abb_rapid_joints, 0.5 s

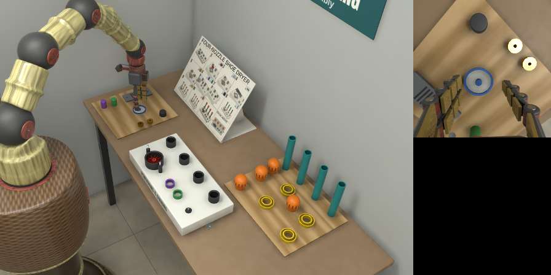R joints -48 48 27 66 -1 40 76, 492 510 817, -1 -2 -100, -47 -88 2, 69. Torso joints 295. Base. Camera 229 -1116 2144, 25 68 -69, 95 -31 4
MoveAbsJ [-48.0,47.8,27.0,66.1,-0.7,39.6,76.5], vmax, fine, tool0;
g_MoveTo 68.6;
Set_torso [294.8];
Set_base [0.0,0.0,0.0];

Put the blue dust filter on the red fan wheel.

MoveAbsJ [-48.4,48.8,26.9,65.3,-0.1,38.8,75.9], vmax, fine, tool0;
Set_base [0.1,0.0,0.0];
